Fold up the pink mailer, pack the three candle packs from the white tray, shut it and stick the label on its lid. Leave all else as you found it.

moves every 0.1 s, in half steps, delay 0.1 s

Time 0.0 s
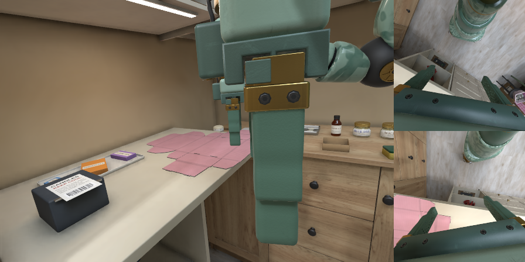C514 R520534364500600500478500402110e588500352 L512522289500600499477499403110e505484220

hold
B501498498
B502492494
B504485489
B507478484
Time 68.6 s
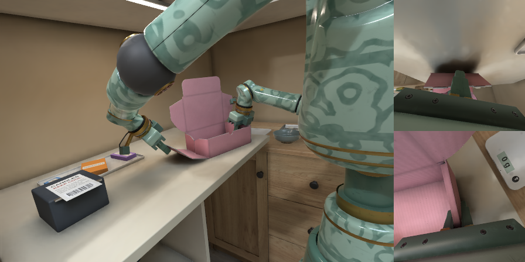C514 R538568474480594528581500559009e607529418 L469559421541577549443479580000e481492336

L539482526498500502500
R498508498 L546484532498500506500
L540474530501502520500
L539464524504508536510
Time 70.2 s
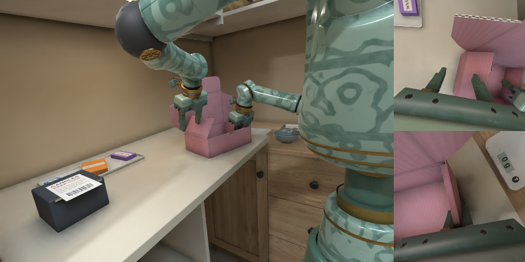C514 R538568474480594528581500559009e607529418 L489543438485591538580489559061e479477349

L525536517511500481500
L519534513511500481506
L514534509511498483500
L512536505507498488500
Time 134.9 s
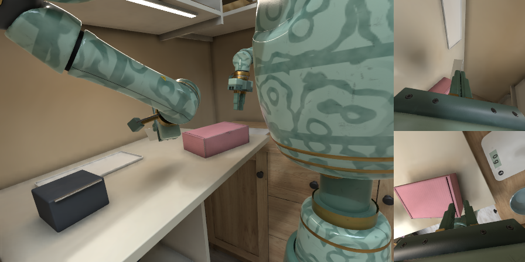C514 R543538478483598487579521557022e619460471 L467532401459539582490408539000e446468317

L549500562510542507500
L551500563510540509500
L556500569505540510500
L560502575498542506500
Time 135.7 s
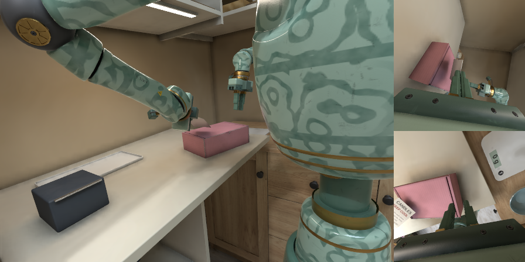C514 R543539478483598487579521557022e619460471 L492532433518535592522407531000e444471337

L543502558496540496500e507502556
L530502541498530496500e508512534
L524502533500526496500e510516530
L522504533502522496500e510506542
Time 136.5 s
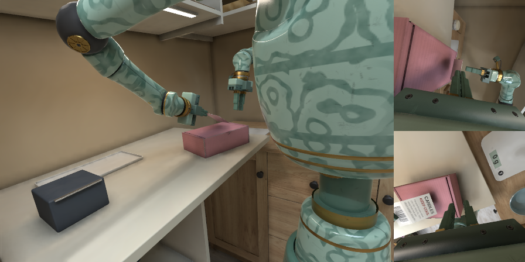C514 R543539478483598487579521557022e619460470 L505534453557533576528406520000e447470361

hold
hold
R487500487506500492500 L502516500
R471502471511500485500 L502530500
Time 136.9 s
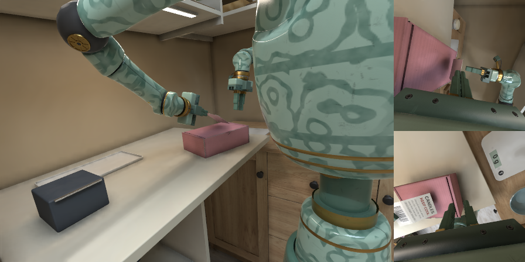C514 R543539478484598488580520557022e619460470 L505534452557533576528406519000e447469362

R456502460515502481500 L498536498
R450502457515502479500 L496534496
R448506457509502486500 L496534494
R446510459506500494500 L492532494
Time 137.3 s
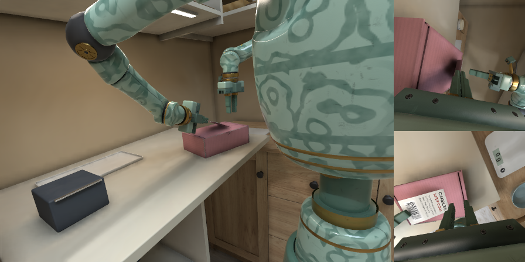C514 R533539469498600498582503558022e604457468 L505542452557533575528406519000e449474364

R446522459502500496500 L492528494
R450532462 L494522494
R467544476 L496512496
R488550491
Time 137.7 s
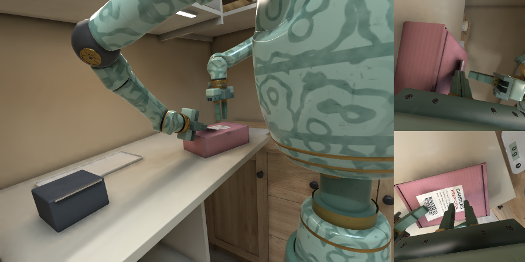C514 R522545461501600499582500558022e589461461 L503548451557533575528406519000e451477365

R498540498
R500526500 L502500500500500500514
hold
hold
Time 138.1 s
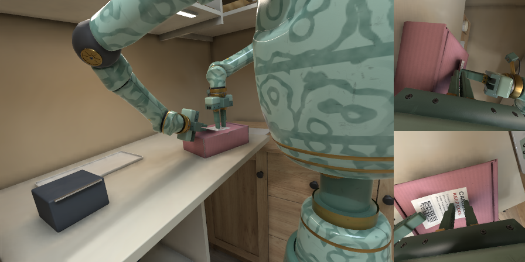C514 R521552460500600499582500558021e587467458 L503548451557533576528406519014e451477365

R502508502
L496500498
L486500493
R502508500500500500500 L473498483
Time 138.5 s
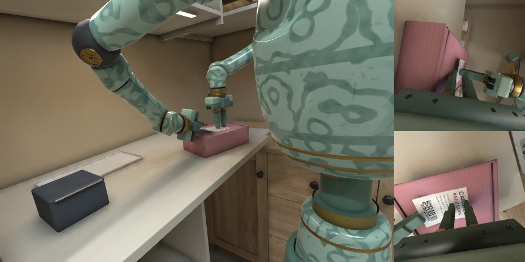C514 R521552460500600500582500558021e587467458 L503548450557532575528406519014e451477365

L461494472
R500506500 L452490464
R490490493 L452488460e482482457
R475474481 L454486460e481484449
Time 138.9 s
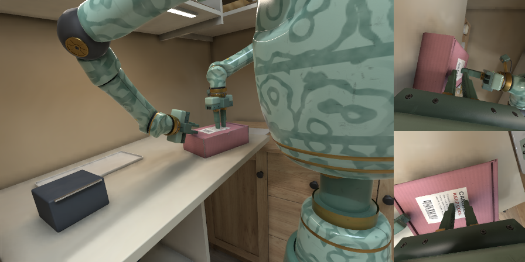C514 R521552460500600500582500558021e587467458 L494547443557533575528406520014e448473360

R452476466 L456482460e485488451
R440492457 L456482460502500500506
R458514468 L460484462
R485530489 L464486466e492486464
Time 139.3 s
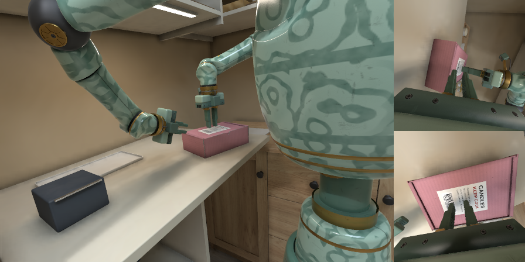C514 R510550452500600500582500558022e577468451 L483543433557532576528406519020e444469347

R498524500 L473488475e494492466
R500510500 L479490481e497496476
L488494491
hold
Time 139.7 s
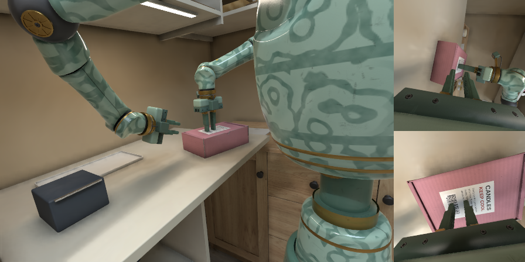C514 R509552452500600500582500558022e576469450 L478540429557532576528406519020e443467342

hold
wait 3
L498502500
L498502502
L498500502
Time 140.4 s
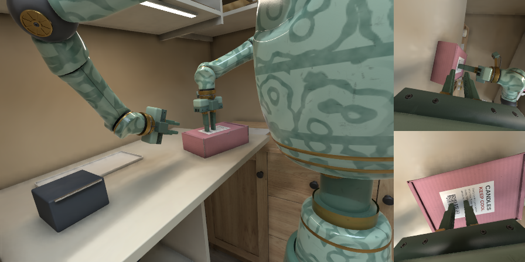C514 R509552452500600500582500558022e576469450 L478541429557532576528406519020e443467342

hold
hold
R500492498 L498496498
R500474500 L496492494500500500505
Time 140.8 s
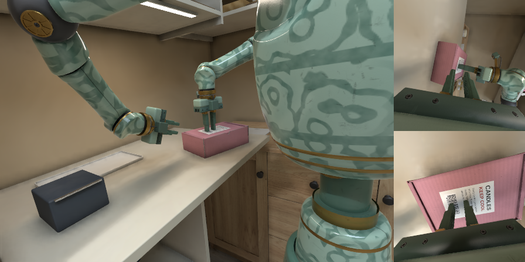C514 R509552452500600500582500558022e576469450 L478541429557532576528406519020e443467342

R508456504 L495490490
R526450507498500504504 L497486488500500500509
R563450517494500508500 L497484488
R598452529493500510505 L495486488500500500504
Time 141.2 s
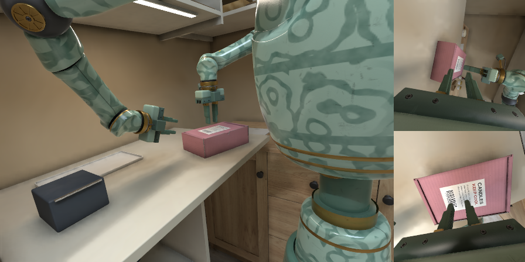C514 R513543453498600499582502558026e580463455 L476538427557532576528406519029e443466340

R610464530492500508500 L495486488
R609476524492500506505 L495486486500500500504
R607484519494500506500 L495486486
R603488515496500504504 L495488490500500500503
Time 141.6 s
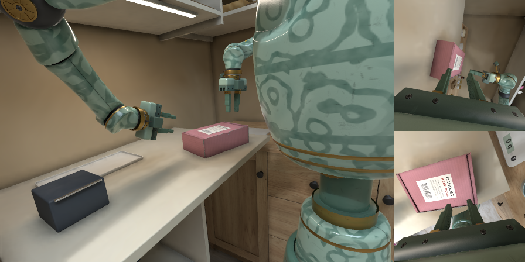C514 R539536460490599494581512557036e613456470 L475535424557532576528406519037e442463335

R591492511496500502500 L496490492
R571496508 L498492494
R540498502498500500500 L500496496
hold
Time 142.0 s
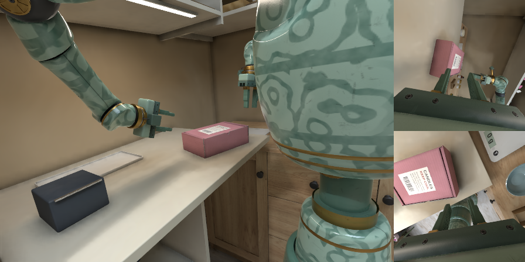C514 R554534462488599492581514557040e627454471 L475533423557532576528406519040e442462333

hold
hold
hold
hold
R502500502
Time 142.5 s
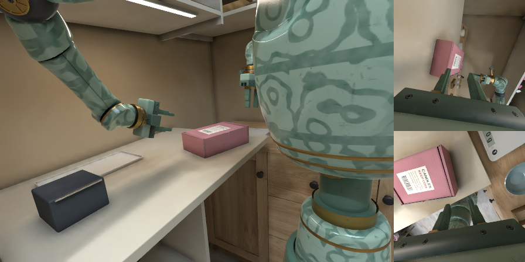C514 R554534462488599492581514557040e628454471 L475533423557532576528406519040e442461333

R502498502 L502498498
hold
R502500500
R502500500
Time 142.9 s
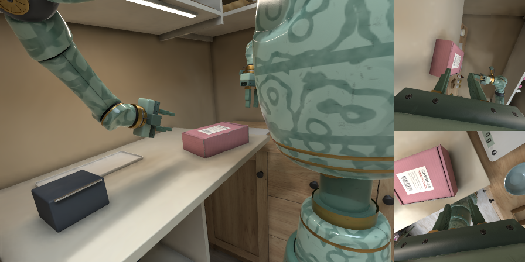C514 R555534462489599492581514557040e629454471 L475533423557532576528406519040e442461333

hold
R513498513498504508500
R532496540493512524500
R547494558488518537500
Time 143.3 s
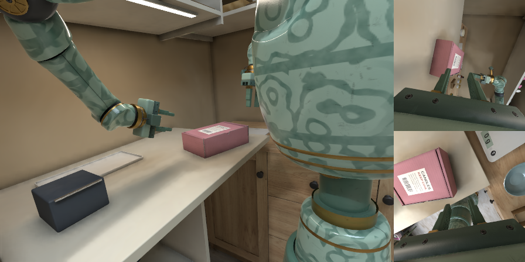C514 R556534465483598491582519555040e632455471 L474533423557532576528406519040e442461333

R551494559488518539500
R538496544491514528500
R515498521
R500498504500502502500
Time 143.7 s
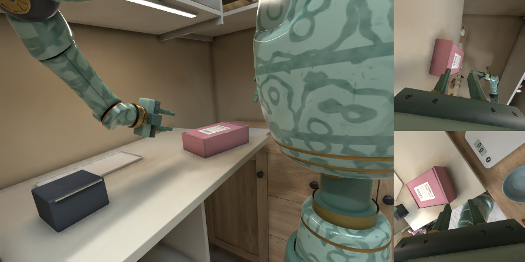C514 R565533476460591487580542542040e654461466 L475533423557532576528406519040e442461333

hold
hold
hold
hold
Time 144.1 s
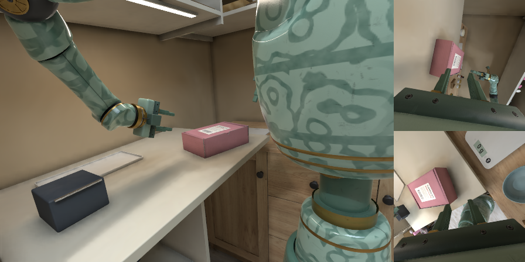C514 R565533476459590487580542542040e654461466 L475533423557532576528406519040e442461333

hold
hold
hold
hold
hold
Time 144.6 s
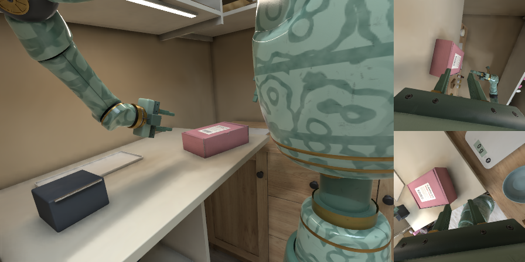C514 R565533476459590487580542542040e654461466 L475533423557532576528406519040e442461333

hold
hold
hold
hold
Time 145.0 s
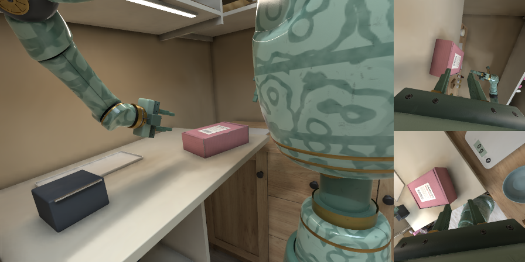C514 R565533476460591487580542542040e654461466 L475533423557532576528406519040e442461333

done
